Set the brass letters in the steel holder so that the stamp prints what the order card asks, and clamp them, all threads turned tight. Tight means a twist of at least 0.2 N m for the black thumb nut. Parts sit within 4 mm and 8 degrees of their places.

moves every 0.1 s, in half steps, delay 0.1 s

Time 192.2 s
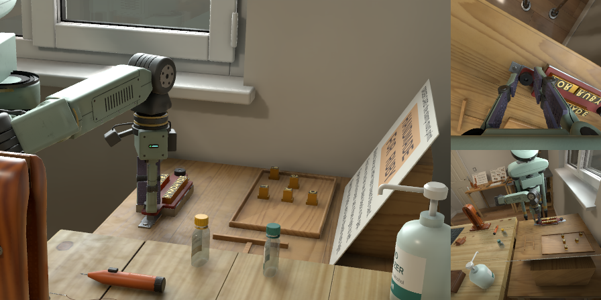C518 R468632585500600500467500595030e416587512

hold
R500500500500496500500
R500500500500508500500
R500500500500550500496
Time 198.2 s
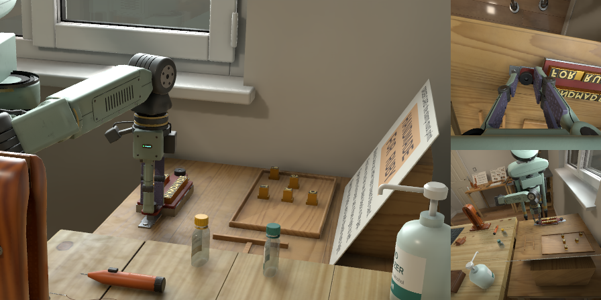C518 R468633585500600500496500600030e416587512

R500500500500424500500
R500498500500470500500
hold
R500500500500508500500
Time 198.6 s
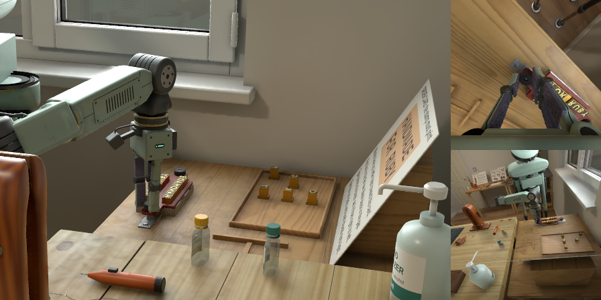C518 R468633585500600500453500588024e417588512

R500500500500550500496
R500500500500594500500e477446508
R500500500500618500500
R500500500500624500500
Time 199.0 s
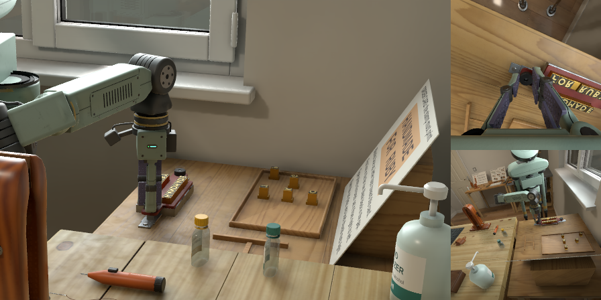C518 R468633585500600500496500600024e415583513

R500500500500624500500e481458512
R500500500500626500500e490478506
R500500500500628500500e497494502
R500500500500626500500e502504499
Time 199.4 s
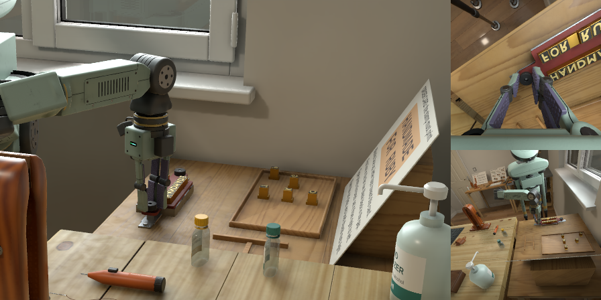C518 R468633585500600500575500566024e410574515

R500500500500626500500e502504499
R500500500500624500500e501500502
R500500500500624500500e500502500
R500500500500626500500e502504499
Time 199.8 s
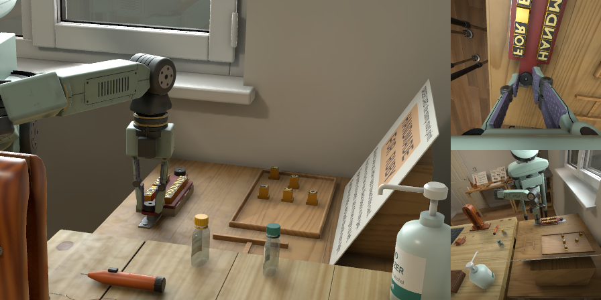C518 R468633585500600500599500483024e410574515

R500500500500626500500e500498500
R500500500500626500500e500500500
R500500500500626500500e503506498
R500500500500624500500e499494503
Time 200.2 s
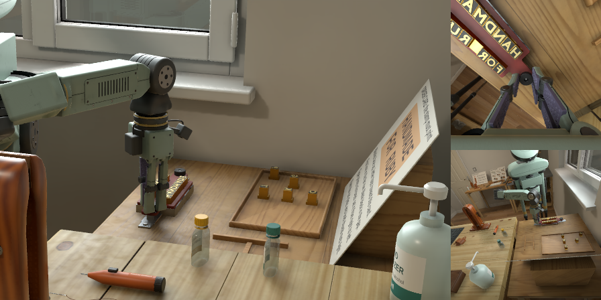C518 R468633585500600500548500412024e411574515

R500500500500626500500e498494501
R500500500500626500500e500500500
R500500500500624500500e498496501
R500500500500624500500e498496501
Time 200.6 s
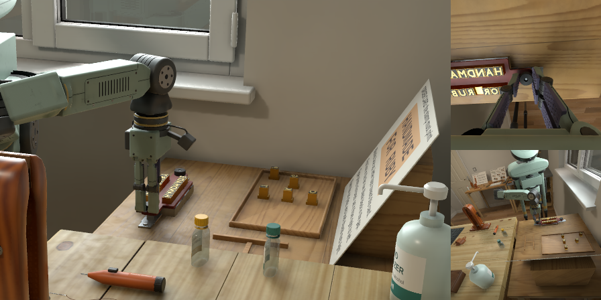C518 R468633585500600500461500408024e411574515

R500500500500624500500e501506497
R500500500500626500500e503506498
R500500500500626500500e499500498
R500500500502618499510
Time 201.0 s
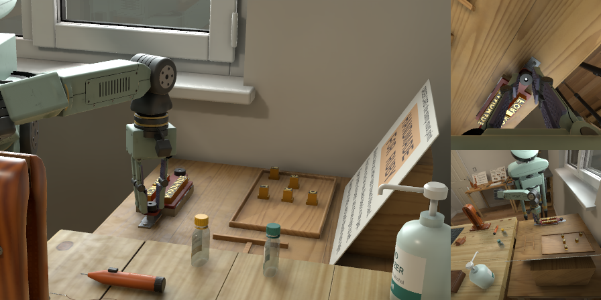C518 R468633585500600500404500471024e411574515

R500500500502578499506
R500500500500534500500
R500500500
R500500500500492500500e506514494
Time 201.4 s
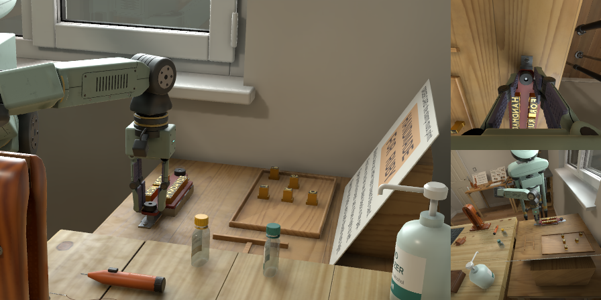C518 R468633585500600500401500517030e409569517

R500500500500448500500
R500500500500404500500
R500500500500380500500
R500500500500376500500
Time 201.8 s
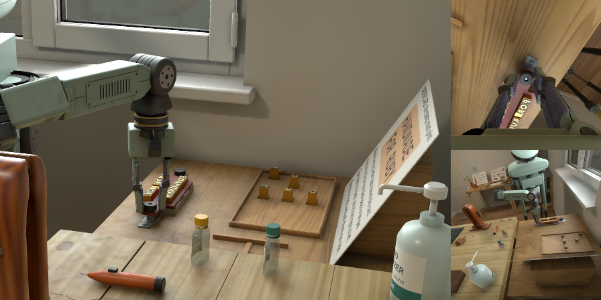C518 R468633585500600500404500472030e411576515

R500500500500374500500
R500500500500374500500e517532496
R500500500500374500500e507510500
R500500500499374498500e504502502
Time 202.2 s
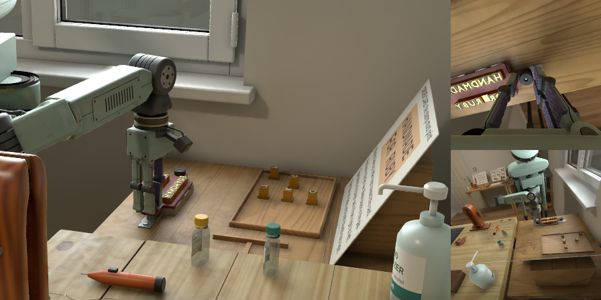C518 R468633585500600501462501408030e416587512

R498500501499376498500e498496501
R498500501500372500500e501498502
R500500500500372500500e500500500
R500500500500374500500e500500500
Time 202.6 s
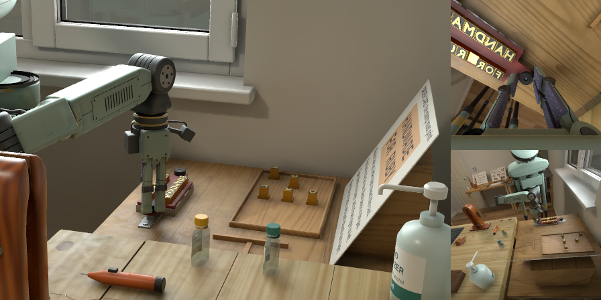C518 R468633585500600500548500412030e416586512

R500500500500376500500e502504499
R499500498500374500500e498498501
R500500500500376500500e500500500
R500500500500374500500e500500500
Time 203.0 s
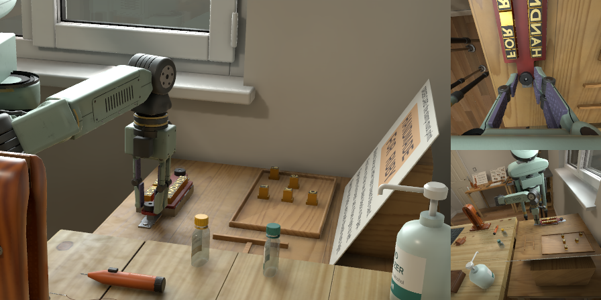C518 R468633585500600500598500482030e416587512

R500500500500372500500e498494501
R502500499500372500500e500498500
R500498500500374500500e502502499
R500500500500374500500e500500500
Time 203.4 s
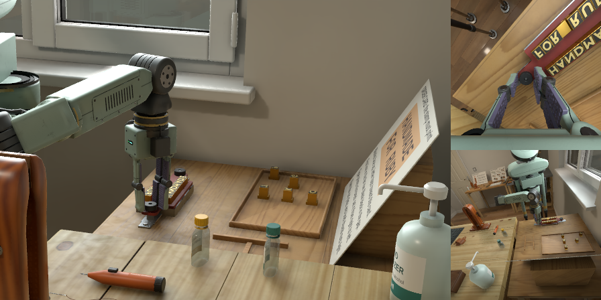C518 R468633585500600500575500566030e416586512

R500500500500376500500e502504499
R500500500500376500500e497496499
R502500499500374500500
R502500499500382500500e517536496
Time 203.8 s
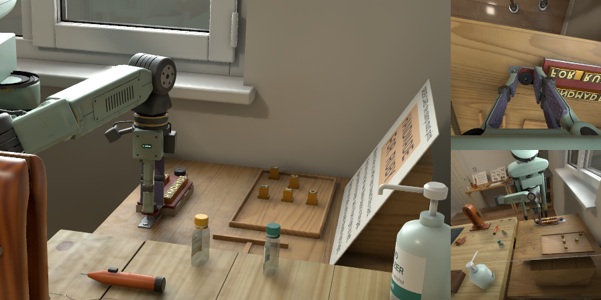C518 R468632585500600500496500600030e416587512

R500500500500424500500
R500500500500472500500
hold
R500500500500500500500
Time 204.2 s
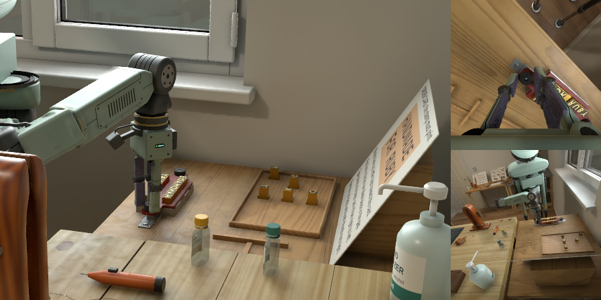C518 R468632585500600500453500588030e419592512

R500500500500500500491
hold
hold
hold
hold
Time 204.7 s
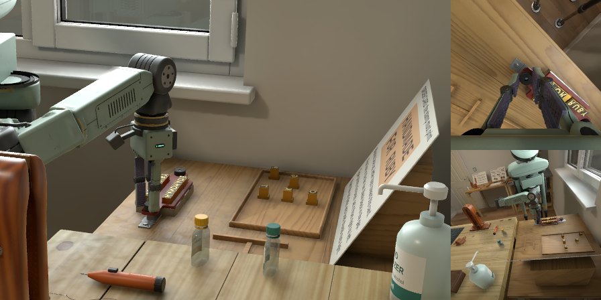C518 R468632585500600500453500588025e419592512

hold
R500500500500508500496
R500500500500550500500
R500500500500594500500
R500500500500618500500
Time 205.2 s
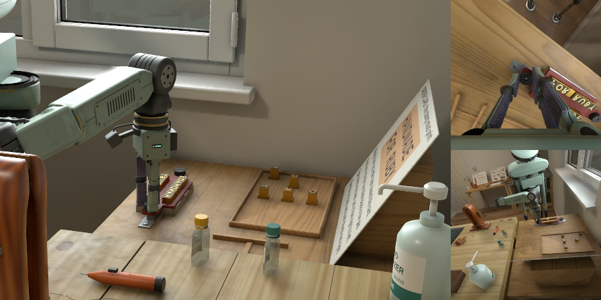C518 R468632585500600500475500597024e418590512

R500500500500622500500e470432512
R500500500500622500500
R500500500500624500500e474442514
R500500500500622500500e487470509
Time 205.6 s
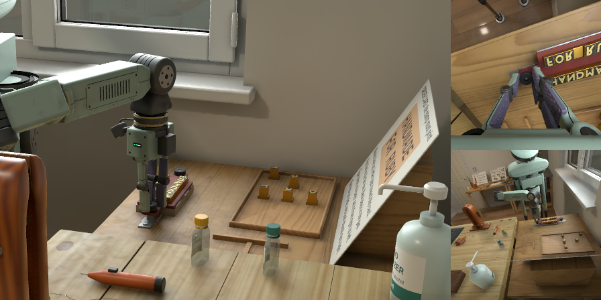C518 R468632585500600500558500582024e412577514

R500500500500624500500e502498503
R500500500500626500500e504506500
R500500500500626500500e501498502
R500500500500622500500e503500501
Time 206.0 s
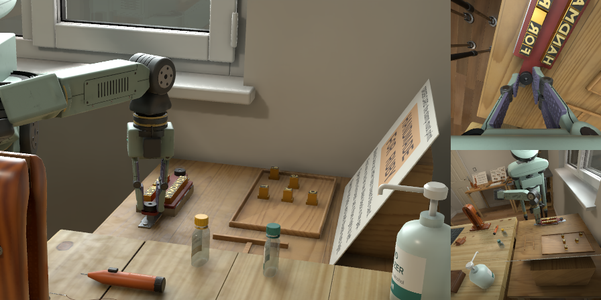C518 R468633585500600500600500507024e410574515

R500500500500624500500e504506500
R500500500500624500500e499494503
R500500500501626502500e502498503
R500500500501624502500e501498502
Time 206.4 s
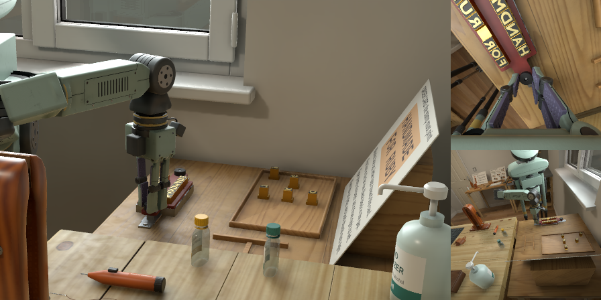C518 R468633585501600500568500427024e411574515

R500500500500622500500e501496502
R500500500500624500500e502502499
R500500500500626500500e503508498
R500500500500624500500e500500500
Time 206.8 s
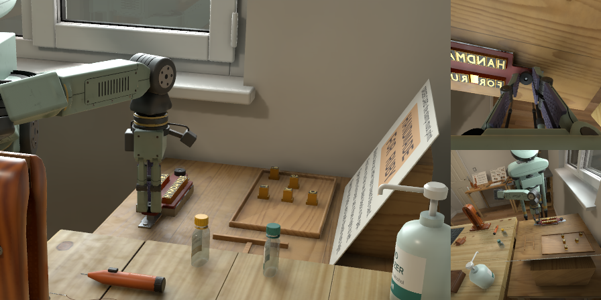C518 R468633585500600500488500401024e411574515

R500500500500624500500e500500500
R500500500500626500500e501504497
R500500500500624500500e497492502
R500500500500626500500e498496501
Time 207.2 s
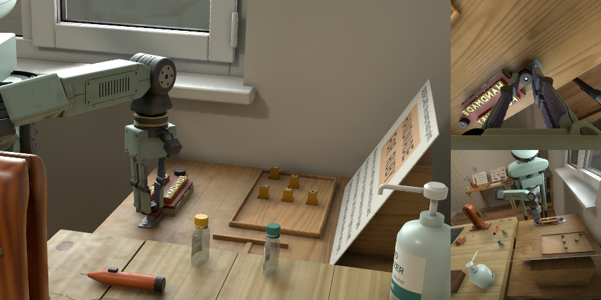C518 R468633585500600500415500447024e411574515

R500500500500614500510e493486504
R500500500500574500506
hold
hold
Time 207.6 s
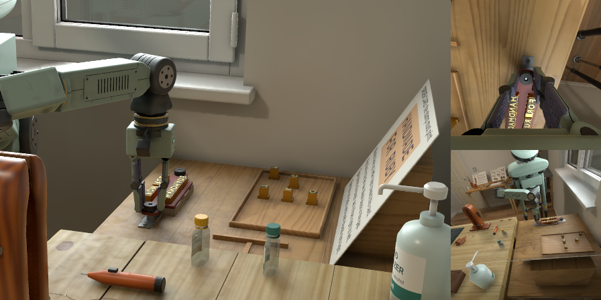C518 R468633585500600500401500510030e410571516

R500500500500492500500
R500500500500454500500
R500500500500412500500
R500500500500388500500
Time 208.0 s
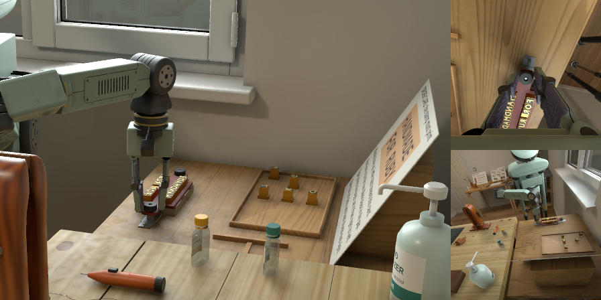C518 R468633585500600500401500490030e410573516

R500500500500384500500e528568484
R500500500500384500500
R500502500500384500500e514530496
R500502500500384500500e506506501
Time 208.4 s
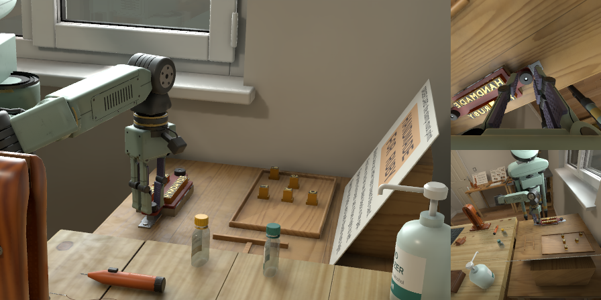C518 R468633585500600500441501419030e416586512

R500500500498384501500e503496501
R500500500500384500500e501498502
R500500500500382500500e500500500
R498500501500382500500e497496499
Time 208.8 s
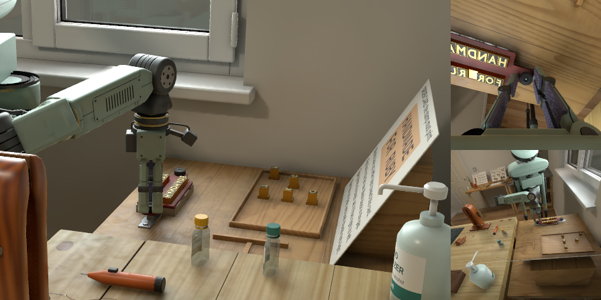C518 R468633585500600500519500402030e416586512

R500500500500384500500e500498500
R500498500500384500500e497496499
R499500498500384500500e502508499
R499500498500384500500e502508499
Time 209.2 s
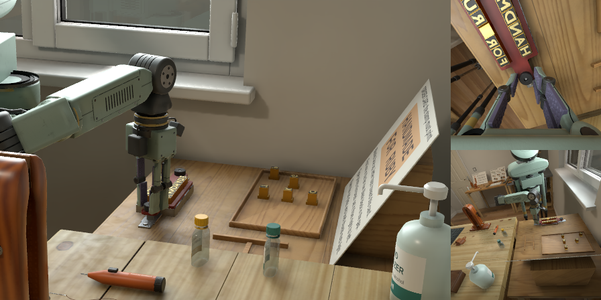C518 R468633585500600500585500448030e416586512

R500500500500382500500e500500500
R500500500500382500500e500500500
R500500500500382500500e497496499
R502500499500382500500e500500500
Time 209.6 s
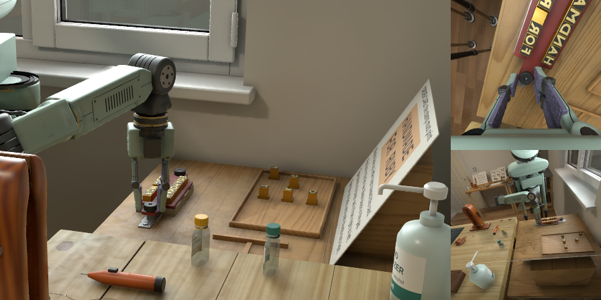C518 R468633585500600500596500528030e416587512

R500500500500382500500e498494501
R500500500500384500500e497496499
R500498500500384500500e499500498
R500500500500382500500e498496501
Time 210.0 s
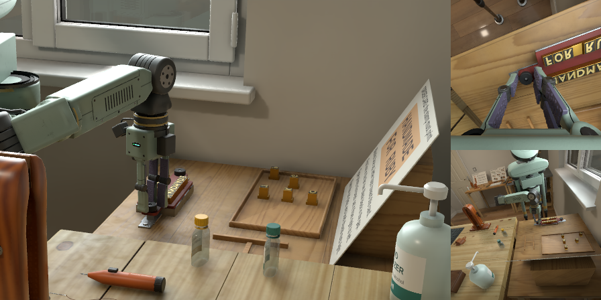C518 R468633585500600500543500590030e416586512

R500500500500384500500e504510500
R502500499500382500500
R503500501500388500491
R501500502500428500500e519532500
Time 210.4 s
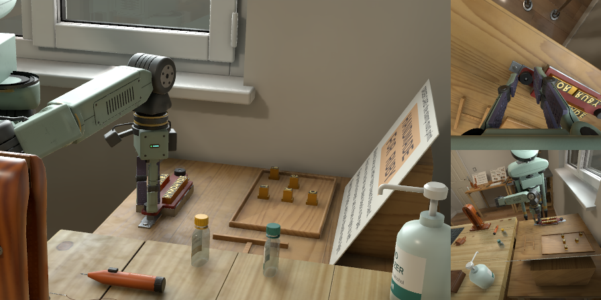C518 R468632585500600500463500593030e417590512

R498500501500472500500
R499500498
hold
R499500498500500500496
R499500498500508500500
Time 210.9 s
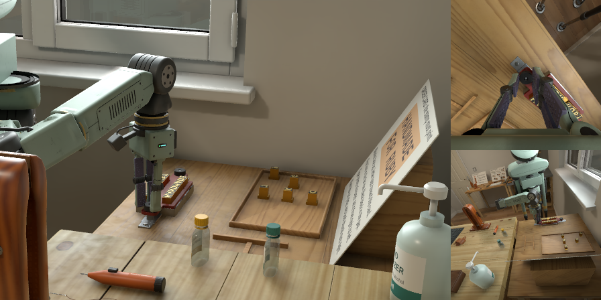C518 R469632585500600500444500583024e420594512

R499500498500550500500
R497500499498596501500
R497500499498622501500e471432507
R497500499501628502500
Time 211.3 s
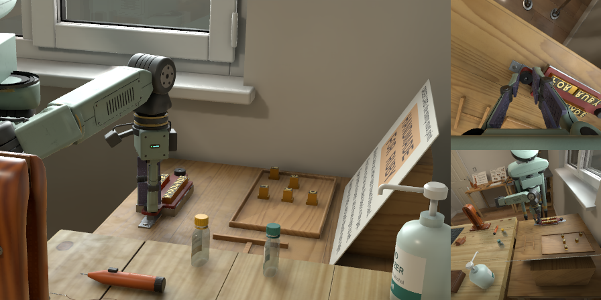C518 R469632585501600500484500599024e418590512

R497500499501628502500
R498500501500626500500e470430517
R498500501500626500500e481454512
R498500501500628500500e493478507
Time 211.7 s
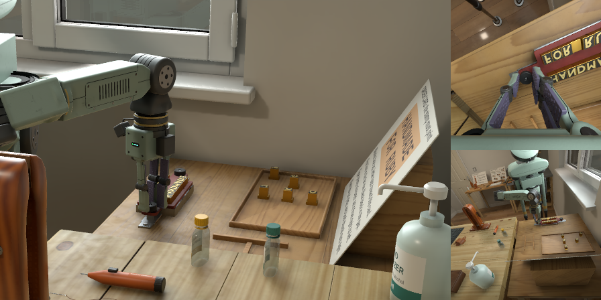C518 R468633585501600500568500574024e411576514

R498500501501624502500e499494503
R499500503501626502500e503500501
R499500503500624500500e504504500
R501500502500628500500e501498502
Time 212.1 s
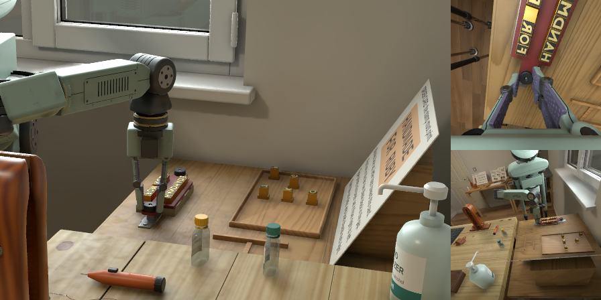C518 R468633585500600500600500494024e410573515

R501500502500624500500e502502499
R501500502500628500500e503504498
R501500502500626500500e502500499
R501500502500626500500e503500501
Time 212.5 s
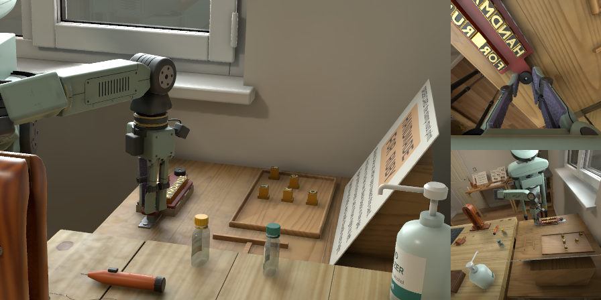C518 R468633585500600500558500418024e411574515

R503500501500626500500e503506498
R503500501500626500500e499500498
R502500499499624498500e497498499
R502500499499624498500e501506497
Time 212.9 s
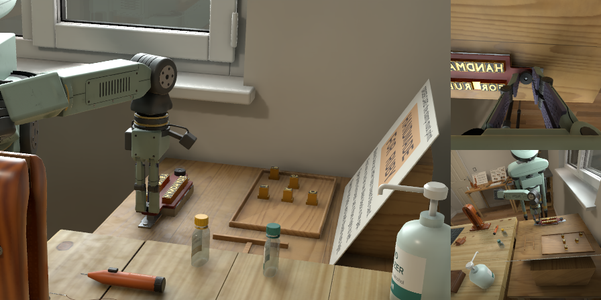C518 R468633585499600500473500404024e411574515

R502500499500628500500e497494502
R502500499500626500500e497492502
R502500499500626500500e500502500
R502500499500616500500e498496501
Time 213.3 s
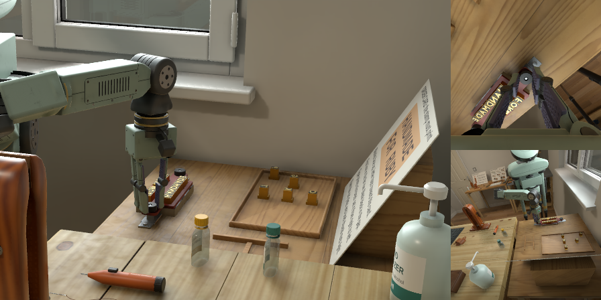C518 R468633585500600500407500462024e411573515

R500500500500574500500
R500500500500530500500
hold
hold
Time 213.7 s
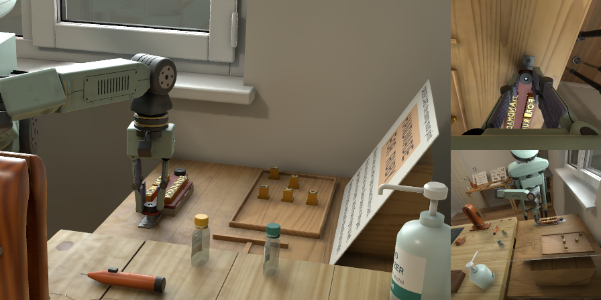C518 R468633585500600500400500506024e410572516

R499500498500500500510
R499500498500500500506
R500500500
hold
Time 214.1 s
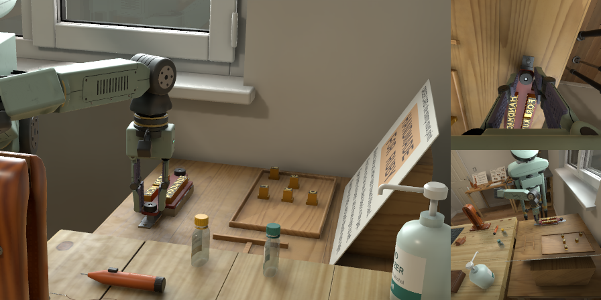C518 R468633585500600500400500506030e410572516

R500500500500490500500
R500500500500450500500
R501500502500408500500e525550487
R501500502499382498500
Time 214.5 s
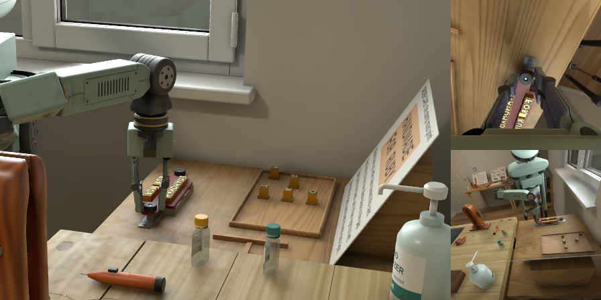C518 R468633585500600500402500483030e410574515

R500500500499378498500e530566488
R500500500500376500500e525548494
R500500500498376501500e515524498
R500500500498378501500e504502500
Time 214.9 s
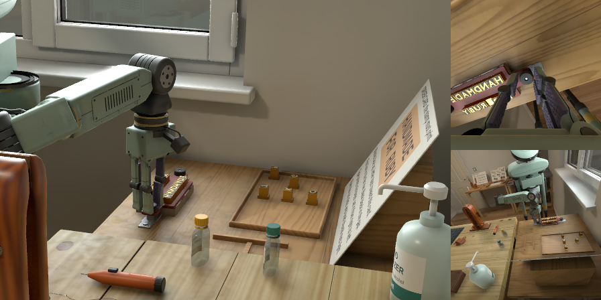C518 R468633585500600501449501414030e416586512

R498500501500376500500e500498500
R500500500500378500500e497496499
R500500500500380500500e497496499
R500500500500376500500e502506499
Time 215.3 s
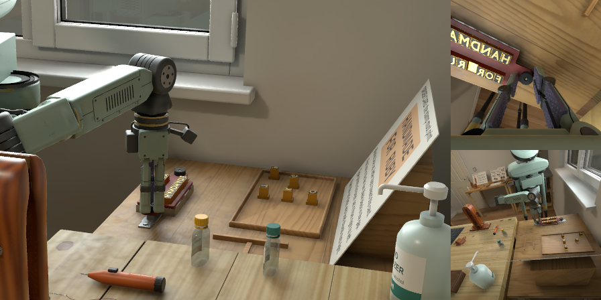C518 R468633585500600500534500406030e417586512

R500500500500378500500e499502498
R500500500500376500500e501506497
R499500498500378500500e497500499
R500500500500376500500e496492500
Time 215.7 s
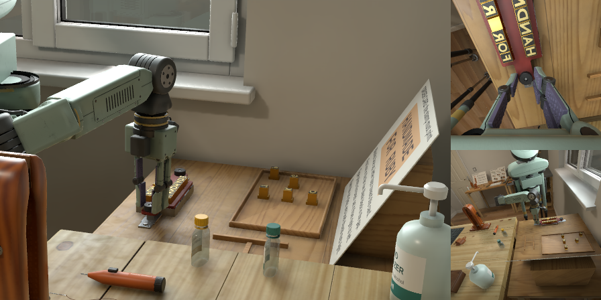C518 R468633585500600500594500465030e417587512

R500500500500376500500e496498498
R500500500500376500500e497496499
R500500500500378500500e502506499
R500500500500376500500e502504499
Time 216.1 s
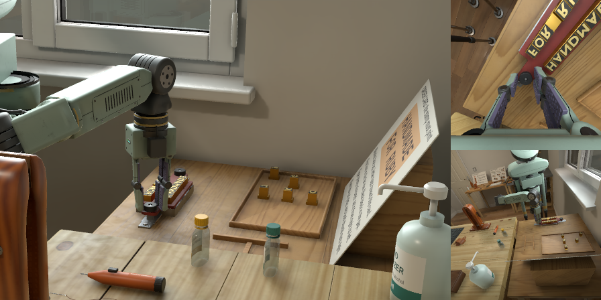C518 R468633585500600500587500550030e416586512

R500500500500376500500e496492500
R502500499500376500500e500498500
R500498500500386500485e497496499
R500500500500426500500
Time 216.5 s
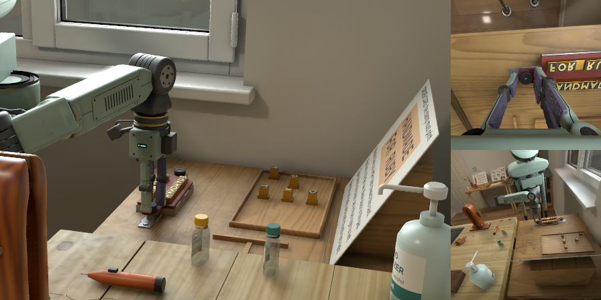C518 R468632585500600500516500599030e416586512

hold
hold
R500500500500500500500
hold
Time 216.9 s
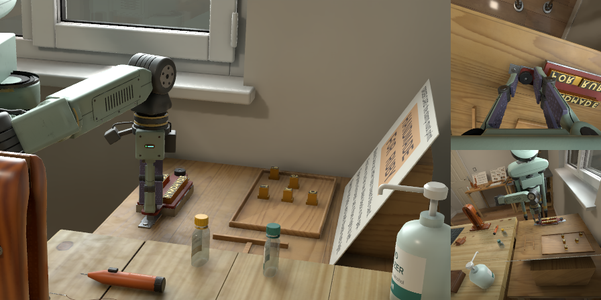C518 R468633585500600500495500600029e416586512

hold
hold
hold
hold
